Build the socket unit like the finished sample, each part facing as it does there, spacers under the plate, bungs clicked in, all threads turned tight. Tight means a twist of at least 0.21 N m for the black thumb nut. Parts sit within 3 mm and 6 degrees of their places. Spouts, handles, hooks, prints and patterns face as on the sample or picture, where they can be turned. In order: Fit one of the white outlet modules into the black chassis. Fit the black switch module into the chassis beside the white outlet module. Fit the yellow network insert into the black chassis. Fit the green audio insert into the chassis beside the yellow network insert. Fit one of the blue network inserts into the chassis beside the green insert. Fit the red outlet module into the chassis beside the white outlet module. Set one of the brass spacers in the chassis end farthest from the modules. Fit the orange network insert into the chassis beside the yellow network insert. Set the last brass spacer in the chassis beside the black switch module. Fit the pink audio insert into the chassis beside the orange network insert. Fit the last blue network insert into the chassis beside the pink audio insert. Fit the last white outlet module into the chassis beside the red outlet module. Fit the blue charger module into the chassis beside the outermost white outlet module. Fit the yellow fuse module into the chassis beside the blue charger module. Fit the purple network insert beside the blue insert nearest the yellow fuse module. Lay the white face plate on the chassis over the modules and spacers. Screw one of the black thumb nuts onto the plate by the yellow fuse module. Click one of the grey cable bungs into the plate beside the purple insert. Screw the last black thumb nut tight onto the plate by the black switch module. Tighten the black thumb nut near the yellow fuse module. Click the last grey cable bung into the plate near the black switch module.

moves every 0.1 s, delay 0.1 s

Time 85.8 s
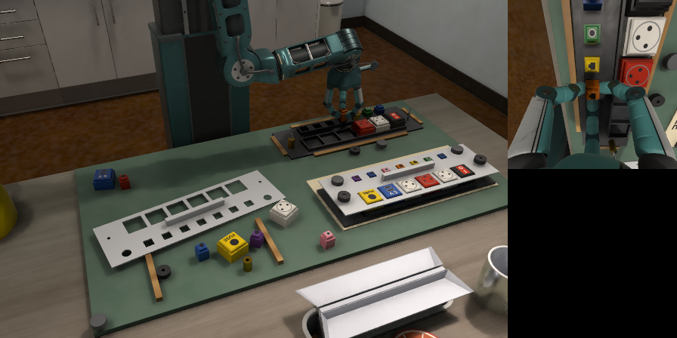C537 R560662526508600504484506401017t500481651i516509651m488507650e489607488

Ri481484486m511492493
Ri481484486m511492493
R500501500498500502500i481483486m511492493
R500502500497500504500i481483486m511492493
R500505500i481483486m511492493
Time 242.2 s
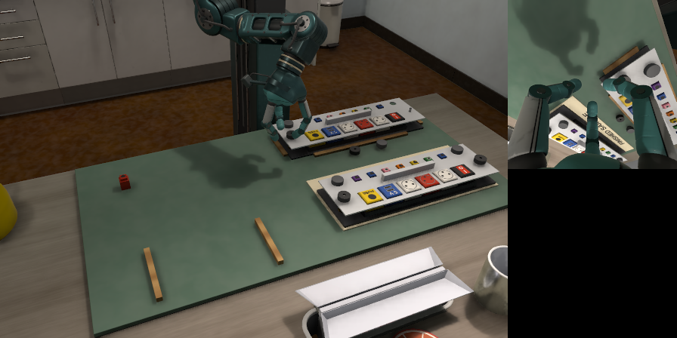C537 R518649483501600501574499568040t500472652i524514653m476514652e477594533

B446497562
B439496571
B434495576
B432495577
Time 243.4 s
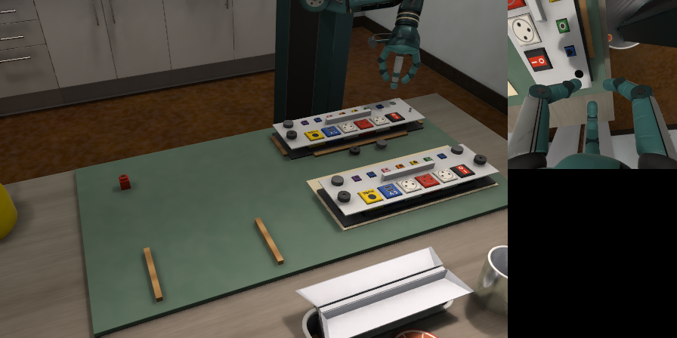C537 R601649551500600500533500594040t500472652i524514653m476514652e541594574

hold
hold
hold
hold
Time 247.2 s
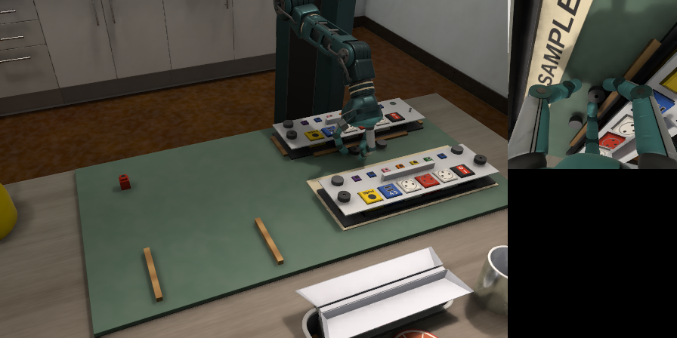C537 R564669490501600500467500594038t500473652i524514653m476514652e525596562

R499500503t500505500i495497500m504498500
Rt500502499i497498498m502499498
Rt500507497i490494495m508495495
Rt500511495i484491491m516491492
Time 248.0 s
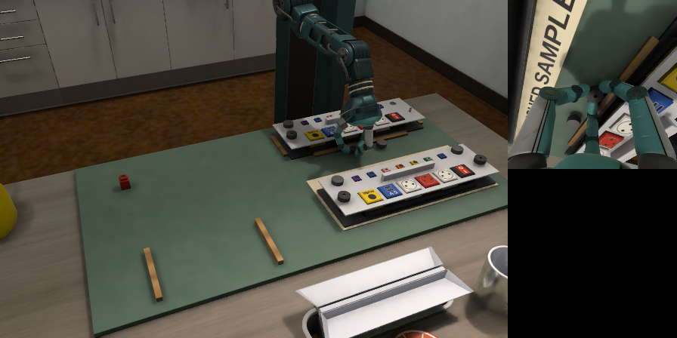C537 R564669491500600500467500594021t500487649i518511652m481511652e525596563

R500491500
R502481502500499500500i480489489m520489489
R510469509500496501500i480489489m520489489
R521463519500492501500
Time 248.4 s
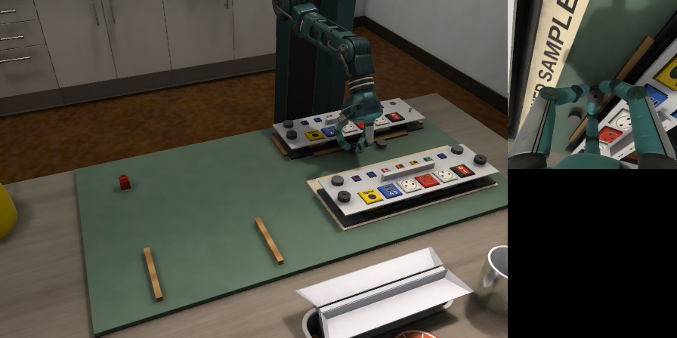C537 R564665491501600500466501594021t500487649i518511652m482511652e524597564

R535470530500487500500
R545483538501484500500
R550494542501482500500
R551498542501481500500
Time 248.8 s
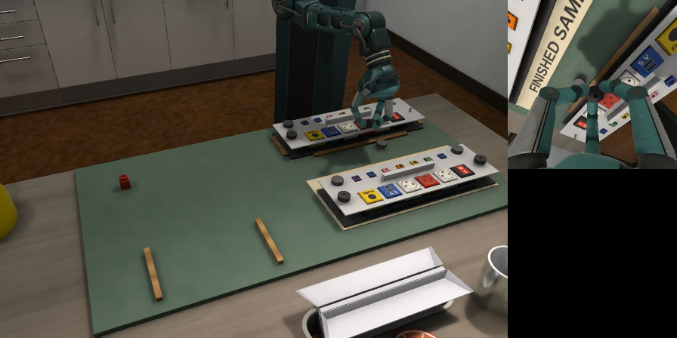C537 R577654502500600499452501587021t500487649i518511652m482511652e525597568

R551500543500481499500i480490489m521490489
R551500542500481499500t500507497i479490489m521490489
R546500539500483499500i479490489m521490489
R539500533501486500500i479490489m521490489
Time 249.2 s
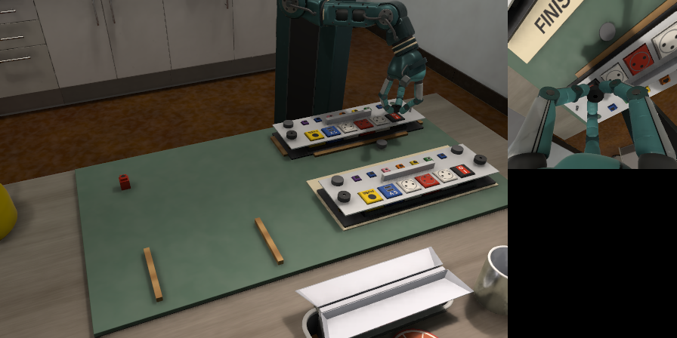C537 R598653519500600499430501572021t500486649i518511652m482511652e530596569

R526503522501491500500i479490489m521490489
R514505512501495499500i479490489m521490488
R505504504i479490489m521490488
R501501501500499499500i479491489m521490488
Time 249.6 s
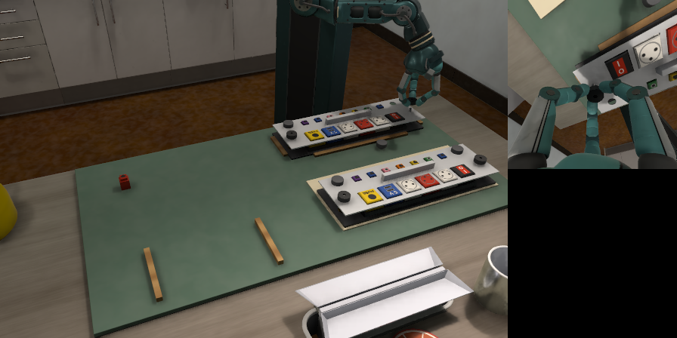C537 R610655529500600499421500561021t500486650i518511652m482511652e536595569

Ri479491489m521491489
Ri479491489m521491489
Ri479491489m521491489
Ri479491489m521491489
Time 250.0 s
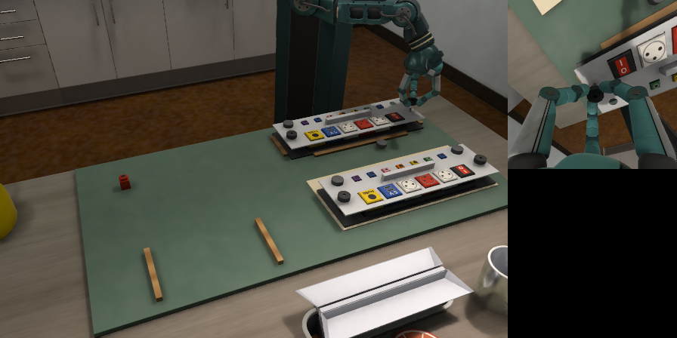C537 R610655530501600499420501560021t500486650i518511652m482511651e536595569

Ri479491489m521491489
Ri479491489m521491489
Ri479491489m521491489
R501503501501500501500i479491489m522491489
R501506501502500502500i478491489m522491489
R501506501502500502500i478491489m522491489
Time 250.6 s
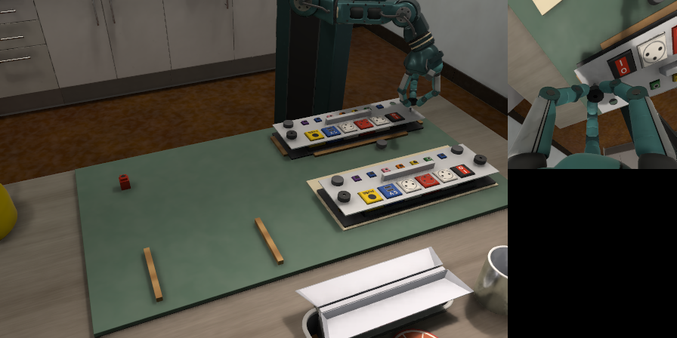C537 R610655530500600500420500560021t500486650i518511652m482511651e536595569

R500505500i478491489m522491489
R500504500i478492489m522492489
R500504500i478492489m522492489
R500505500i478492489m522492488
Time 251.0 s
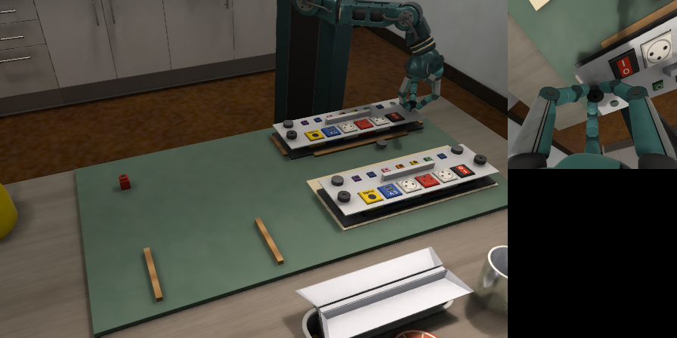C537 R610658530498600502420498560021t500486650i518511652m482511652e538595568

R499506500i478492489m522492488
R499507500i479492489m522492489
R499508500t500506497i478492489m521493489
Ri479493490m521493490
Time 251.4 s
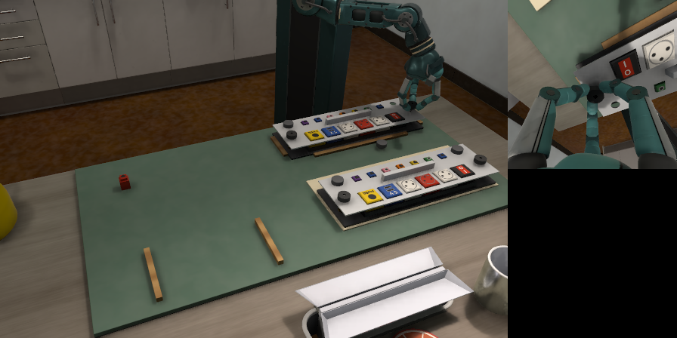C537 R611658530499600501420498560020t500487650i518511651m482510651e538595568

Ri479493490m522493489
Ri479493490m522493490
Ri479493490m522493490
Ri479493490m522493490
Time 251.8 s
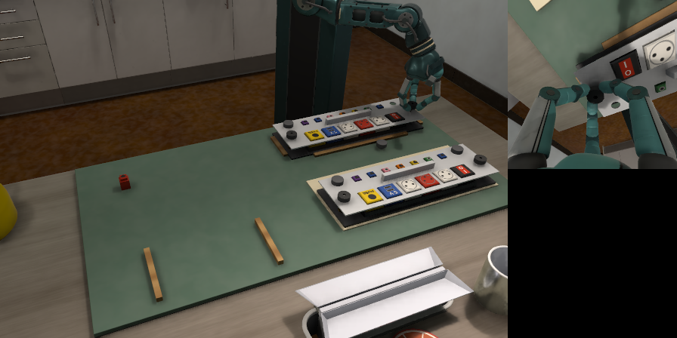C537 R611658530499600501420498560020t500487649i518510651m482510651e538595568

R498504501498500499500i479493490m522493490
R498501501497500499500i479493490m522493489
R499497500498500499500i479493490m522493489
R499495500i478493490m522493489
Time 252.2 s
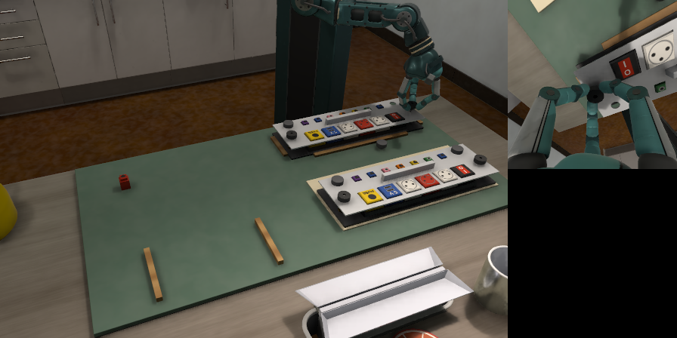C537 R610658530500600499420501560020t500486650i518511651m482511651e537595569

R500493500i478493489m522493489
R500495500i477492489m522493489
R500497500i477492488m523493488
Ri477492488m523493488
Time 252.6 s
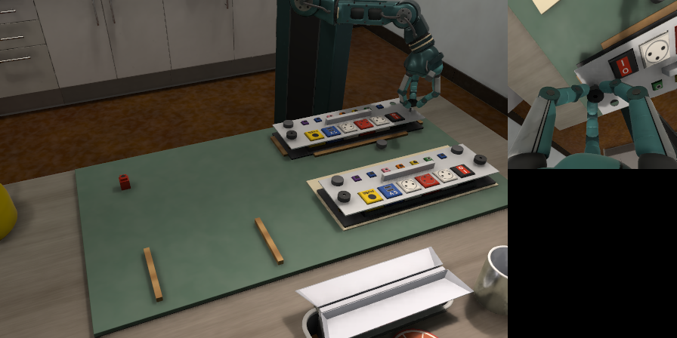C537 R610656530500600499420501560021t500486650i518511651m482510651e536595569

Ri478493489m522493489
Ri478493489m522493489
Ri477493489m522493489
Ri477493489m523493489
Rt500505498i477493489m523493489
Ri477493489m523493489
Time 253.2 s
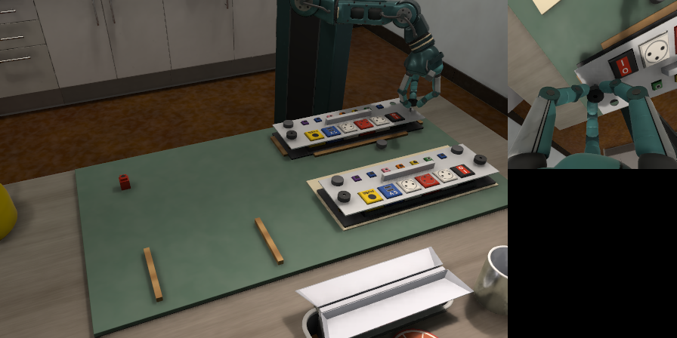C537 R610656530500600499420501560021t500486650i518511651m482511651e536595569

Ri477493488m523493488
R500501500500500501500i477493488m523493488
R500503500501500502500t500506497i477493489m523493489
R500504500i477493489m523494489
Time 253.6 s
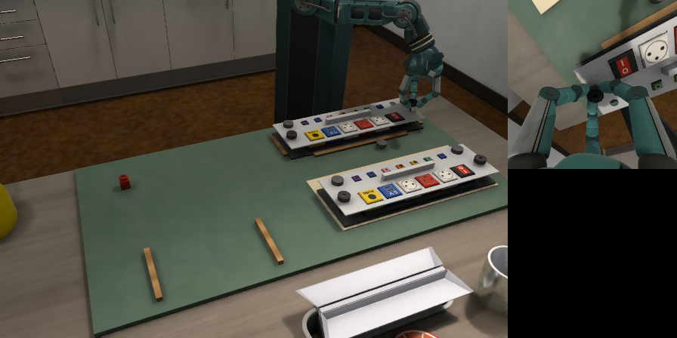C537 R610656530499600499420500560021t500486650i518510651m482511651e536595569

R500504500i477493489m523494489
R499504501i477493488m523493488
R499504501i477493488m523493488
R499505500i477493489m523494489
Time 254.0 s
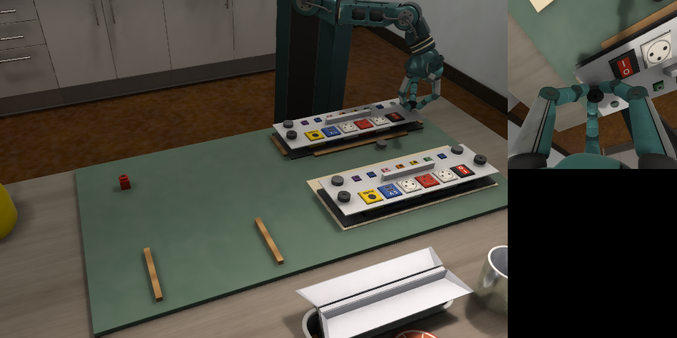C537 R610658530498600500420499560021t500486650i518510651m482511651e537595568

R500506500i477493489m523494489
R500505500i477493489m523494489
R500504500t500505497i477493488m523494488
Ri477493488m523493488
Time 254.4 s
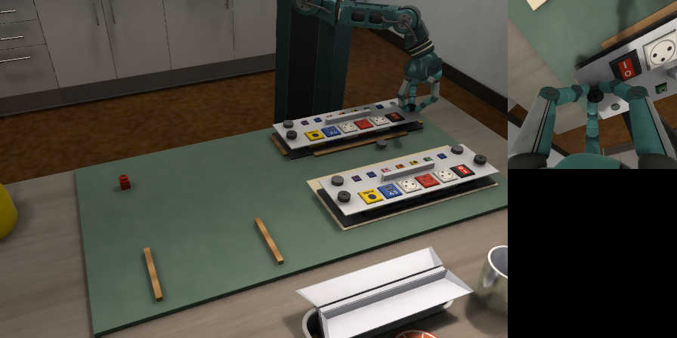C537 R610660530498600500420499560021t500486650i518511652m482511651e537595568

R500501500t500505498i477493489m523494489
Ri477494489m523494489
Ri477494489m523494489
R500501500500503500500i478494489m522494489
R499502499500520500500t500504498i478494490m522495490
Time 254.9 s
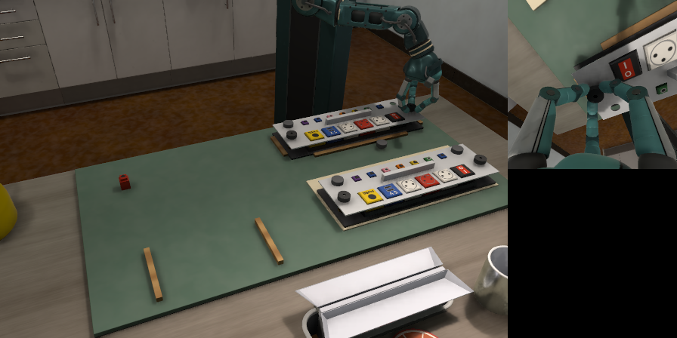C537 R610660530498600500420499560021t500486650i518511651m482510651e537595568

R499502499500538500500t500503498i479495490m521495490
R498502499499551500500i479495490m521495490
R498502499499557499500t500503499i479495491m521495491
R498502500499560499500i479495491m521495491
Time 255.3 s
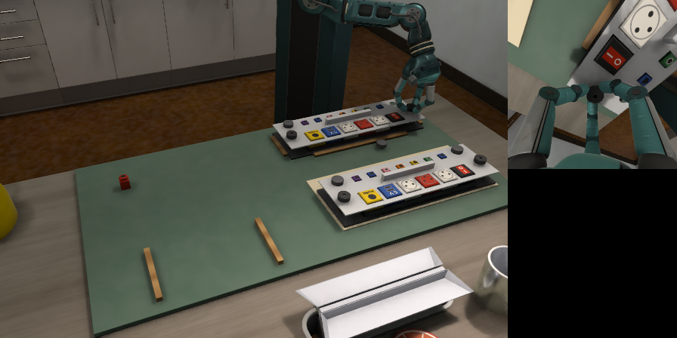C537 R609660530499600500462499593021t500486650i518511651m482510651e541594569

R498502500499562499500i480495491m521496491
R498502500500562499500i480495491m520496491
R498502501500562499500i480495491m520496491
R498502501500562499500i480495491m520496491
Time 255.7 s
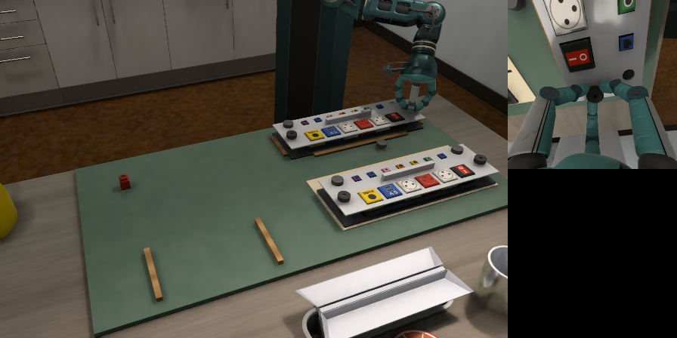C537 R608660530502600500545499590021t500486650i518511651m482511651e553589566

R499502502500562499500i480495491m520496491
R499502502501562499500i480495491m520496491
R500501502502561499500i480495491m520496491
R500501502502561499500i480495491m520496491
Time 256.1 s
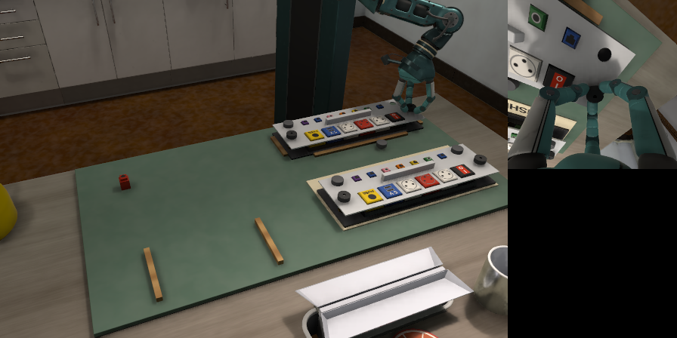C537 R608660530503600499597497525021t500485650i518510651m482511651e565580560

R501501502502561499500i480495491m520496491
R501501502502562499500i480495491m520496491
R501501502502562499500i480496491m520496491
R502502501503562499500i480496491m520496491
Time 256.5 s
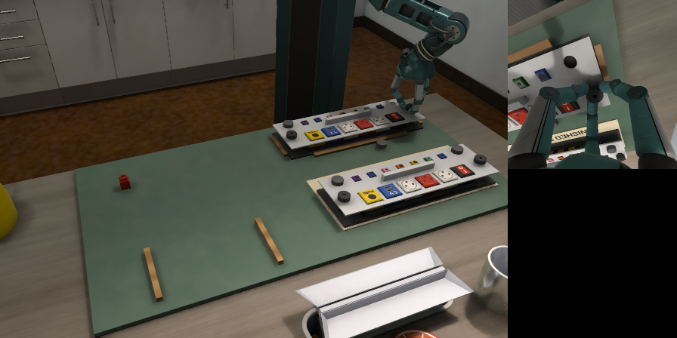C537 R608660531503600498582496444021t500485650i518510651m482511651e568574552

R503502501503561500500i480496491m521496491
R503502500503561500500t500503499i480496491m520496491
R503502500502562500500i480496491m520496491
R503502500502562499500i480496491m520496491
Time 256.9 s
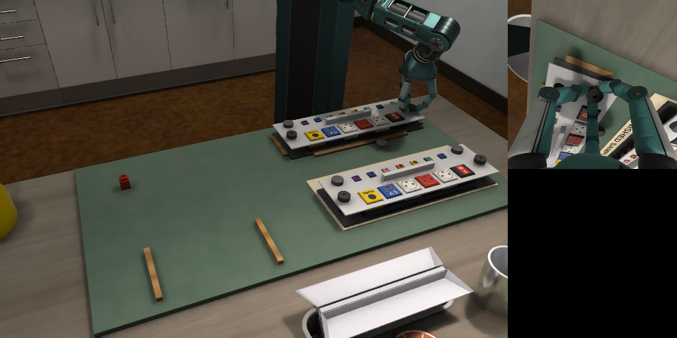C537 R609660532502600498512498401021t500485650i518510651m482511651e560580549

R503502499501562499500i480496491m521496491
R503502499501562499500i480496491m521496491
R502502498501562500500i480496491m521496491
R502502498501561499500i480496491m521496491
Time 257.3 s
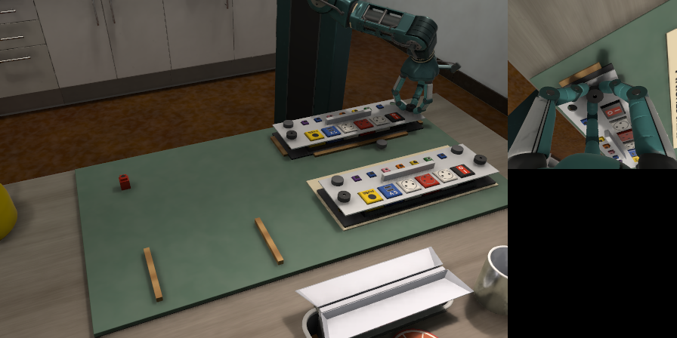C537 R610660532500600499433499426021t500485650i518510651m482511651e547589556

R501502498500561499500i480496491m521496491
R501502498500559499500i480496491m521496491
R500502498500554499500i480496491m521496491
R500502498500546499500i480496491m521496491
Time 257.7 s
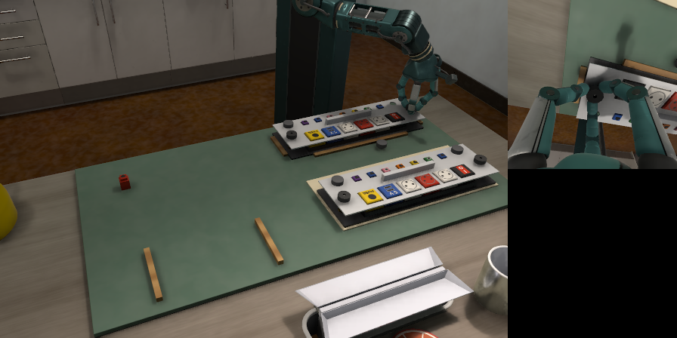C537 R610660531500600500400500508021t500485650i518510651m482511651e537595566

R501502499500528499500t500503498i480496491m521496491
R501501499499511500500i480496491m521496491
Ri480496491m521496491
Ri480496491m521496491
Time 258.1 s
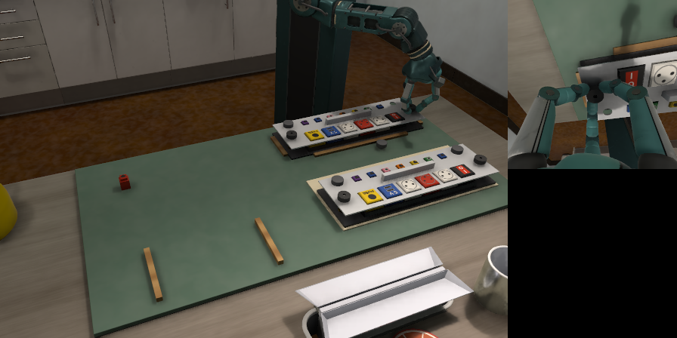C537 R610660530500600500406500533021t500486650i518510651m482511651e536595567

Rt500502499i486496494m514496494
R500499500t500501500i496499499m505499499
R500498500500496500500t500499500i501500500m499500500
R500498501500479500500t500499500
R500499501500462500500t500498500i501501500m499501500
